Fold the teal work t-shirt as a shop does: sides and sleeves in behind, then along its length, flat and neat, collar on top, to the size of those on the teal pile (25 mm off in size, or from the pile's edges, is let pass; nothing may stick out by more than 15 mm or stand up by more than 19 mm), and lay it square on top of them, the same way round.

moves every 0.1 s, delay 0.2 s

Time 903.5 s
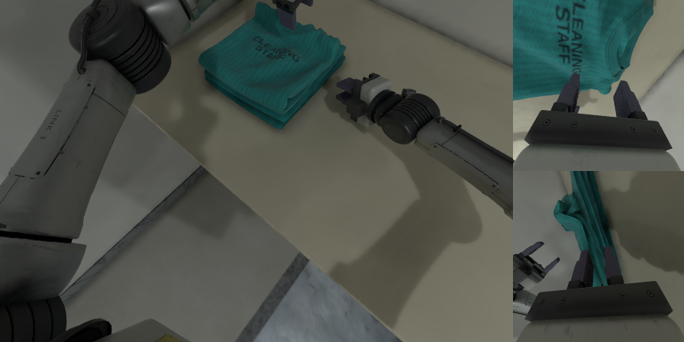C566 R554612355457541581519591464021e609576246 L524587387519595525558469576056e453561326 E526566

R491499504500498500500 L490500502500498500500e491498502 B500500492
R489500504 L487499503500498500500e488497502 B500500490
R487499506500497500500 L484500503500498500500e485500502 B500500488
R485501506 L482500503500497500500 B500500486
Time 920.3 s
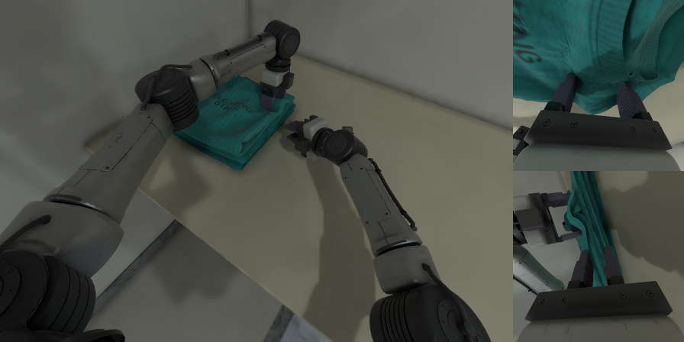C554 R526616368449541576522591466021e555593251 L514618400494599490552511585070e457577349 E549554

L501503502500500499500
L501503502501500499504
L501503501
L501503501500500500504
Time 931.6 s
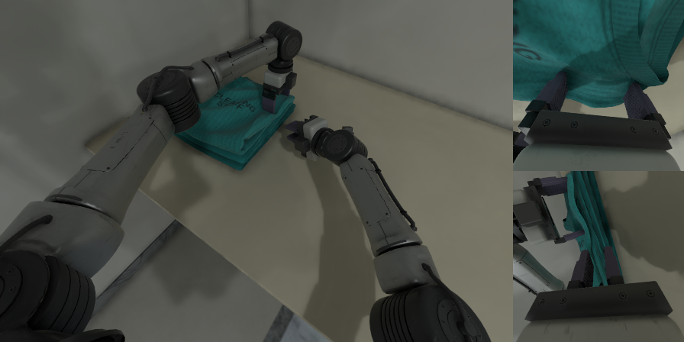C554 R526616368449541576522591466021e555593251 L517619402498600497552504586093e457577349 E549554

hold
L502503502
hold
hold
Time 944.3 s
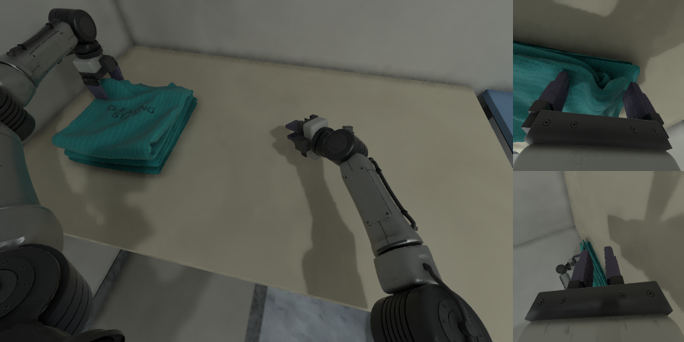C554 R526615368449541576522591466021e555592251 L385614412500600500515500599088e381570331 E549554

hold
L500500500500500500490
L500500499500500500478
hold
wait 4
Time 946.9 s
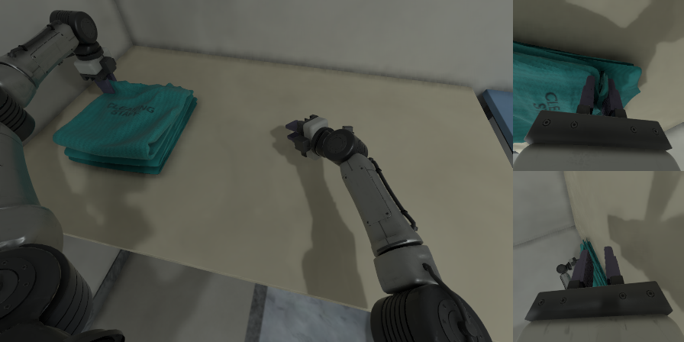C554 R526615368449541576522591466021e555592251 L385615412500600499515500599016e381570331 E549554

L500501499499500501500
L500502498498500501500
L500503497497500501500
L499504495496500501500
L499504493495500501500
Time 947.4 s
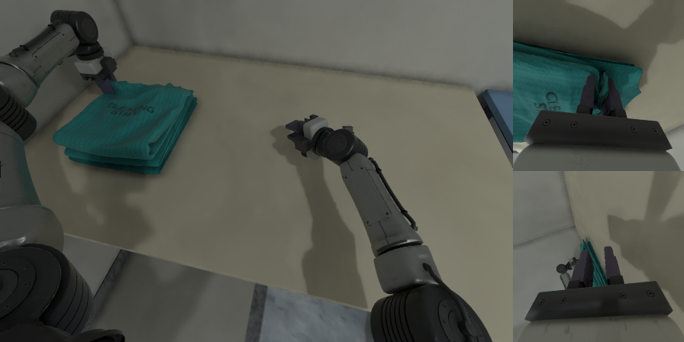C554 R526615368449541576522591466021e555592251 L385615412500600498515502599015e382570331 E549554

L498504491495500501500
L498504491495500501500
L498504490496500501500
L498504490497500501500
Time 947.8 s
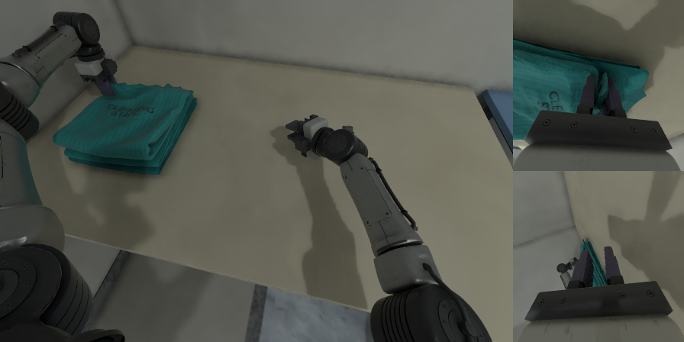C554 R526615368449540576522591466021e555592251 L385616410499600492515508599015e382570331 E549554

L498503489497500501500
L498503489496500501500
L498504488496500501500
L498504489497500500500
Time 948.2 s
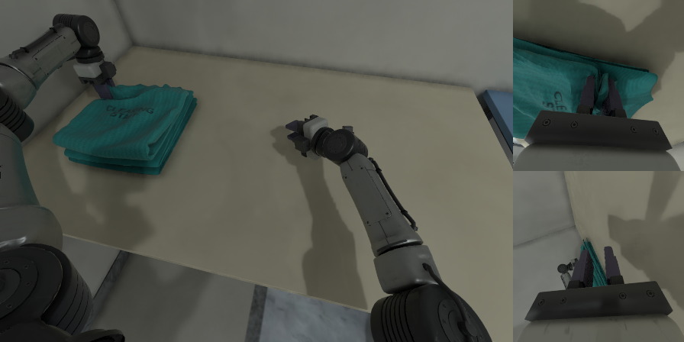C554 R526615368449540576522591466021e555592251 L385616407498599489515512598015e381570330 E549554

L498503490497500500500
L498503492
L499504493498500501500
hold
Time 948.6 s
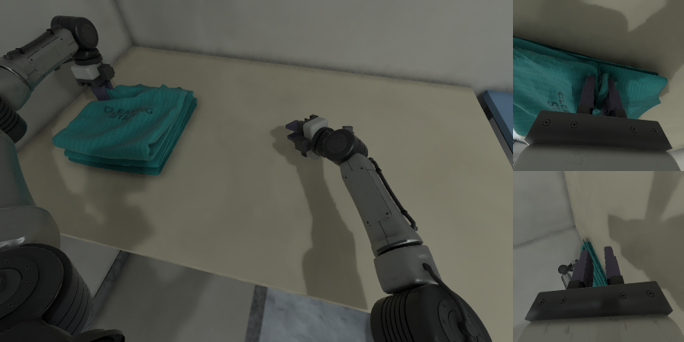C554 R526615368449540576522591466021e555592251 L384616403498599485514515598015e379569328 E549554

L499503496
hold
hold
hold
hold
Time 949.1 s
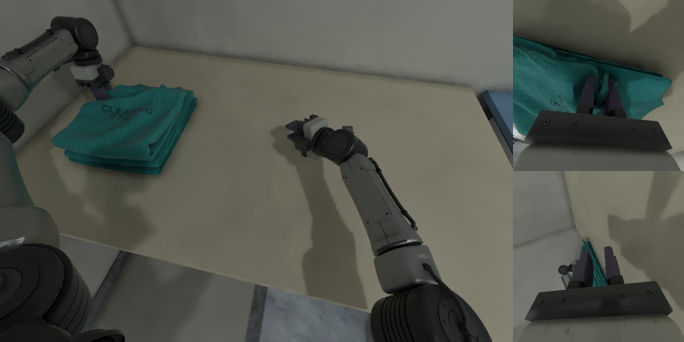C554 R526615368449540576522591466021e555592251 L384616402497599484514516598015e378569328 E549554

L499501497
L499499498500500500500
L499496498502500500500
L499493499503500500500
L499490501504500499500
L499488503504500499500
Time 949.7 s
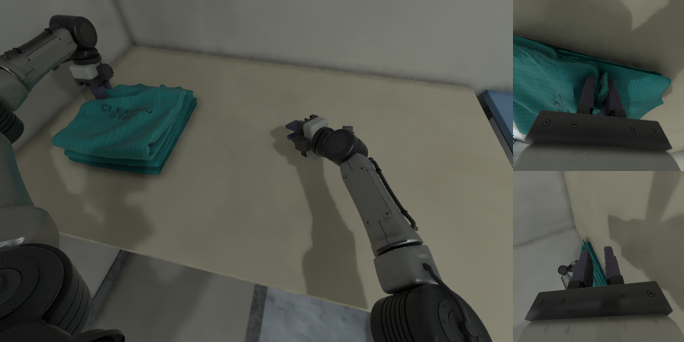C554 R526615368449541576522591466021e555592251 L384615402497599485514515598015e378569328 E549554

L500487503506501499500
L500487504509501499500
L500488504510500498500
L500489504510500498500
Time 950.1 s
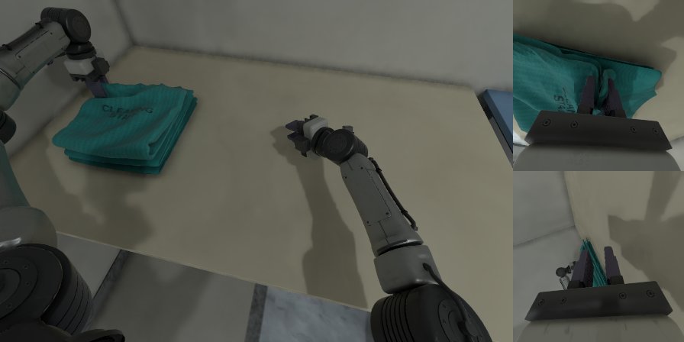C554 R526615368449541576522591466021e555592251 L384611403498600491515509599015e376568326 E549554

L501489504509500499500
L501490504508500499500
L501492504507500499500e494502494
L500495503505500499507
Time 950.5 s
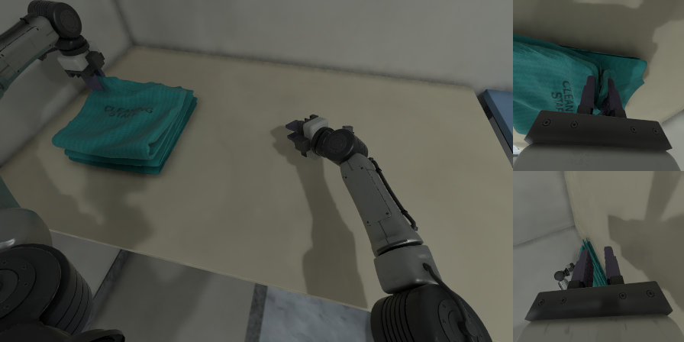C554 R526615368449541576522591466021e555592251 L384606405500600505515495599015e372566322 E549554

hold
hold
hold
L500499500
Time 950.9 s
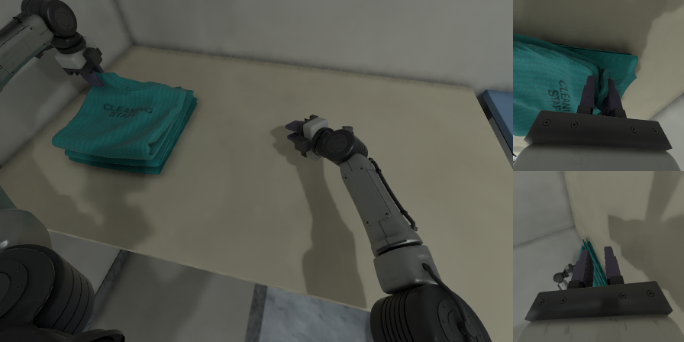C554 R526616368449541576522591466021e555592251 L384604406502599512515487598015e370567320 E549554

hold
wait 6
L500501502
L501503504499500500500
L501505506497500500500
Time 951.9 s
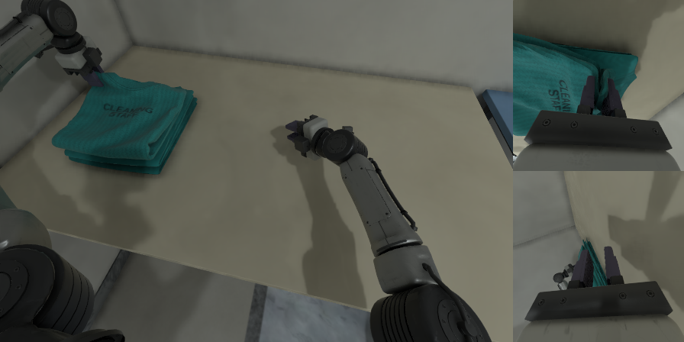C554 R526616368449541576522591466021e555592251 L384604406502599512515488598015e370567320 E549554

L502506508495500501500
L502508509495500501500
L502510509494500501500
L501511508494500501500
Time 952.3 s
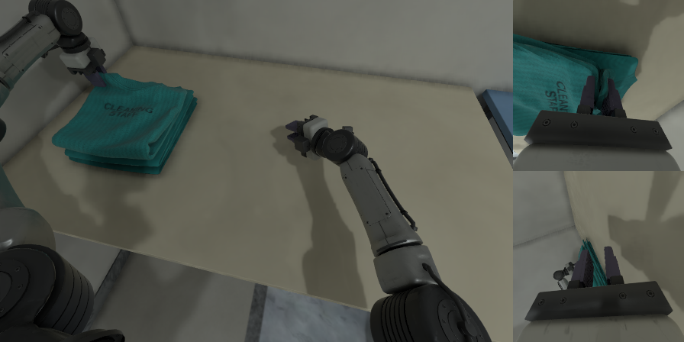C554 R526616368449541576522591466021e555592251 L385606409501600507515493599015e373568324 E549554

L501511506494500501500
L500512505494500501500
L500513504494500501500
L501512503495500501500
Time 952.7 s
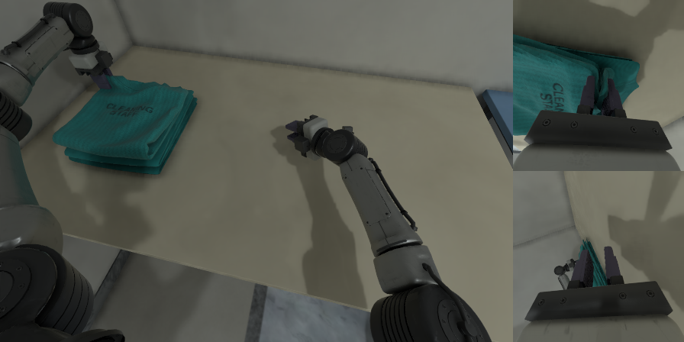C554 R526616368449541576522591466021e555592251 L385611411500600498515502599015e381569330 E549554

L500510501496500501500
L500508499497500501500
L500506498
hold
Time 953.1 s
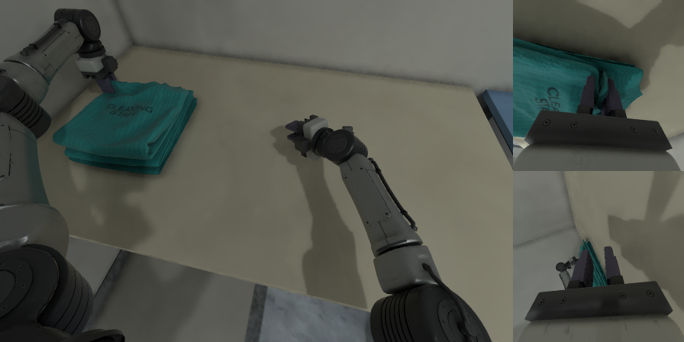C554 R526616368449541576522591466021e555592251 L385615412499600491515509599015e386571334 E549554

hold
L500502499
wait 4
L500503499
hold
L500502499
hold
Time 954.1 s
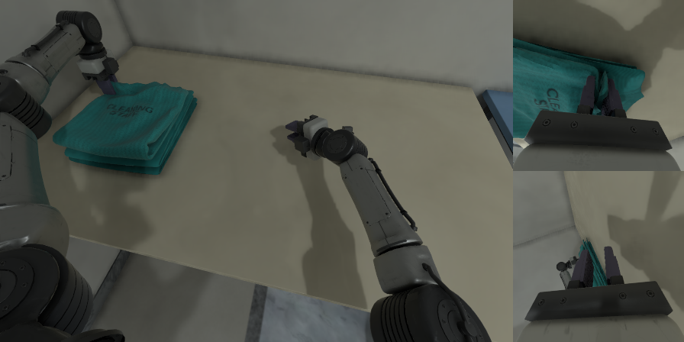C554 R526616368449540576522591466021e555592251 L385616412499600491515509598015e387572334 E549554

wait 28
L500502499499500500510
L500502499499500500504
hold
hold
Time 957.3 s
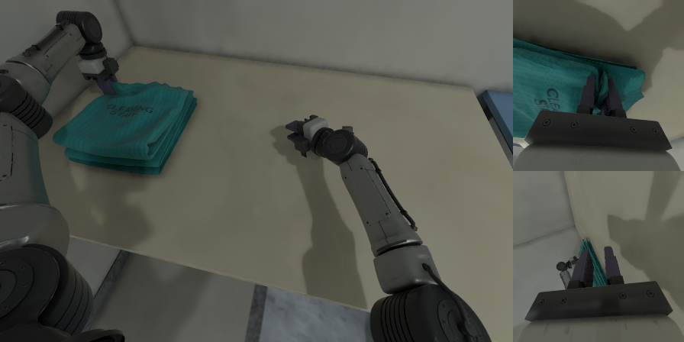C554 R526616368449540576522591466021e555592251 L385616412499599490515510598015e387572335 E549554

hold
L499501500500500500503
L500501502501500500507
hold
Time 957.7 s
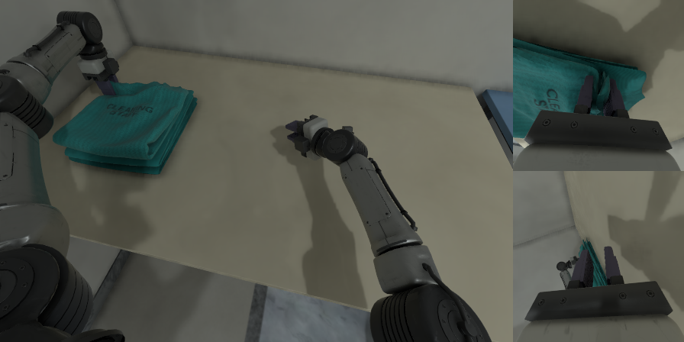C554 R526616368449541576522591466021e555592251 L385616412499599490515510598020e387572335 E549554

L500502502500500500511
L500502502500500500500
L501501503500500500504
L501501503501500500500
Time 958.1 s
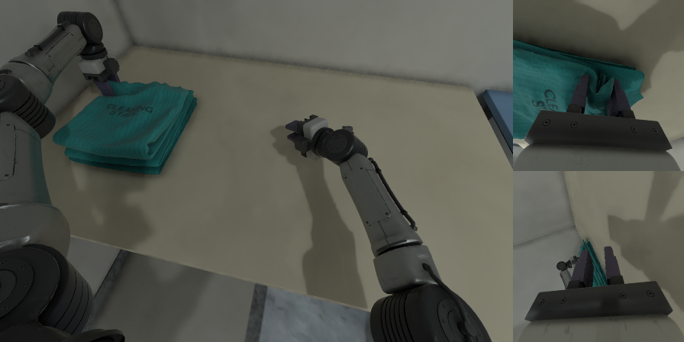C554 R526616368449541576522591466021e555592251 L385617413499600490515510598032e388572335 E549554

L501502502501500500504
L500502502
L500501502500500500504
L501501503
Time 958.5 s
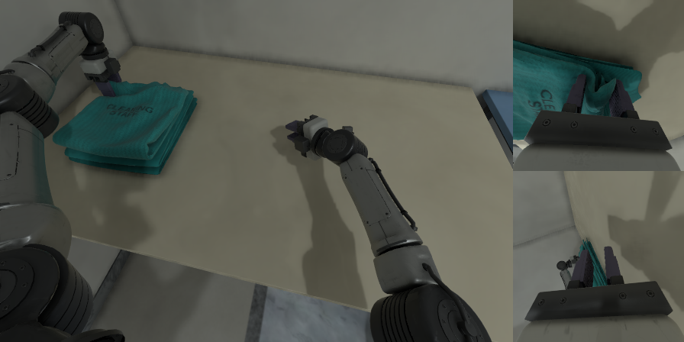C554 R526616368449541576522591466021e555592251 L386617414499600491515509599040e389572336 E549554

L500502502500500500504
L500503502501500500500
L500503502501500500504
L501502502
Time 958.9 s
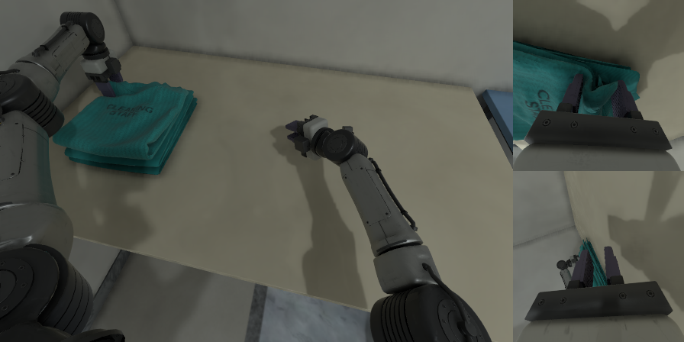C554 R526616368449541576522591466021e555592251 L385618415499600491515509599048e391573337 E549554

L501502503500500500504
hold
L501503502501500500500
L500502502
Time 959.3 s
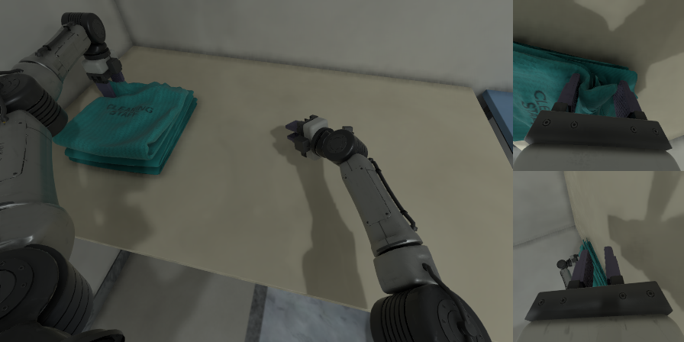C554 R526616368449541576522591466021e555592251 L386618416499600492515508599056e392573338 E549554

L500502503
hold
hold
hold
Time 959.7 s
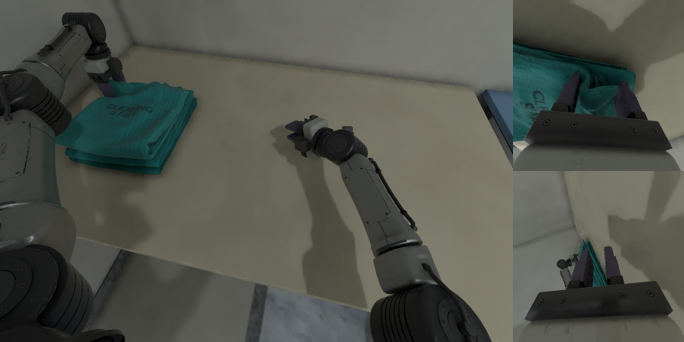C554 R526616368449541576522591466021e555592251 L386618417499600492515508599056e393573339 E549554

hold
L501499501
L501495501502500500503
L501490501
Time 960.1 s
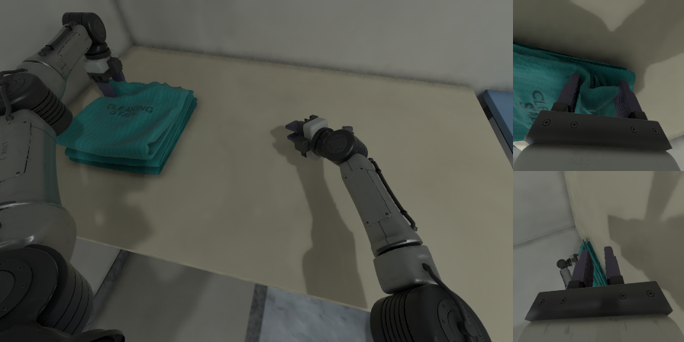C554 R526616368449541576522591466021e555592251 L386618417499600492515508599056e394573339 E549554

L500486501502500500504
L500481500502500500500
L500478499
L499477497
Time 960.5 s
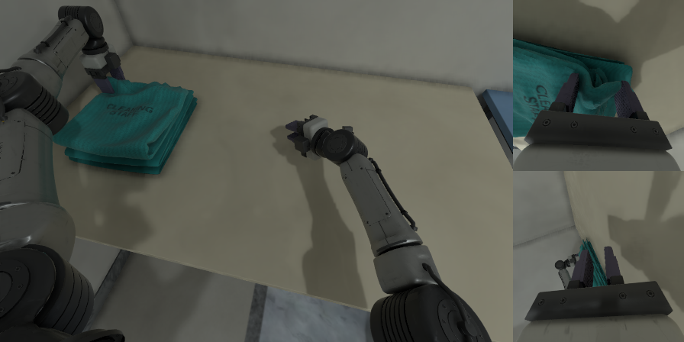C554 R526616368449541576522591466021e555592251 L386614417499600494515506599060e393572338 E549554

L499478496499500500500
L499483494498500500500
L500489492498500501495
L500494491497500501500
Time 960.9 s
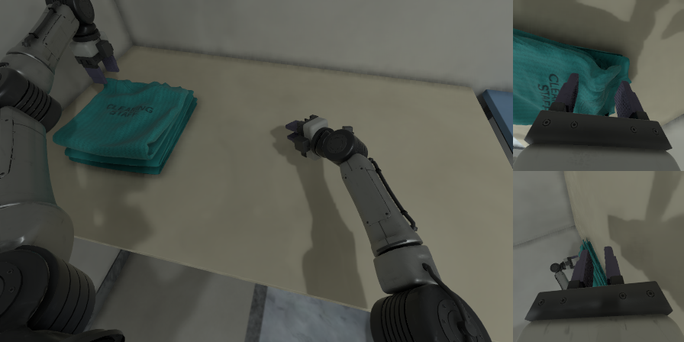C554 R526616368449541576522591466021e555592251 L386604415499600494515506599060e391570337 E549554

L499497491497500500500
L500499495498500500500
L500500498
hold
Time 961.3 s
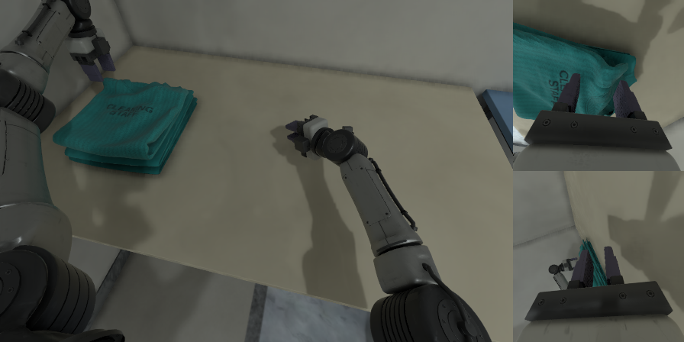C554 R526616368449541576522591466021e555592251 L385602412498600491514509598055e389569336 E549554

hold
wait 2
L500502500
L500504499500500500497
L500508497
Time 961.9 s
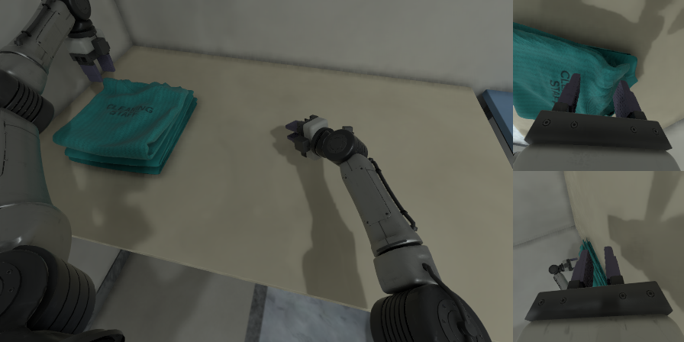C554 R526616368449541576522591466021e555592251 L386602412498600490515510598055e388569336 E549554

L499510497
L499512498
L500513500500500499503
L501514501
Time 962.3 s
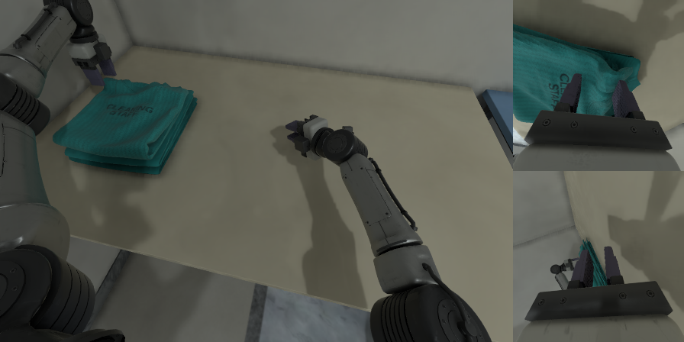C554 R526616368449541576522591466021e555592251 L385606411498600490514510598052e387570335 E549554

L500514502499500500506
L500515502
L501514503
L500513502
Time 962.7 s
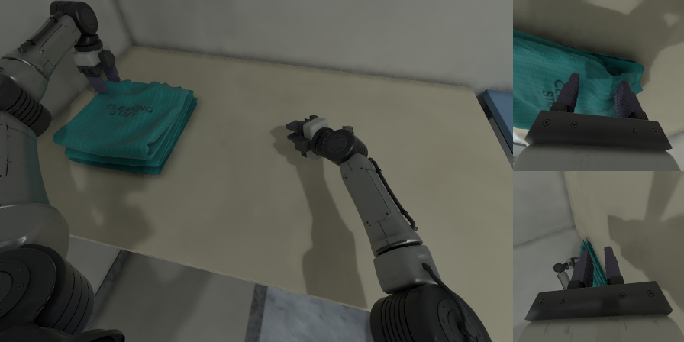C554 R526616368449541576522591466021e555592251 L385611411498599489515511598058e387571335 E549554

L500511502500500500503
L500509501
L501506501
L500504500
